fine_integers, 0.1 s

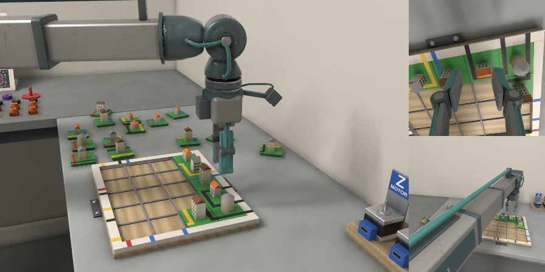R 794 -250 86, 3 0 -100, -15 -99 0, 36. Base. Camera 522 -851 404, 34 86 -38, 93 -35 2
79422,-24968,8606,-31325,2287,-530,3611,0,0,0

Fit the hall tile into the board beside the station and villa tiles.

84776,-19852,8610,-31198,4072,-959,3611,-16,2,0
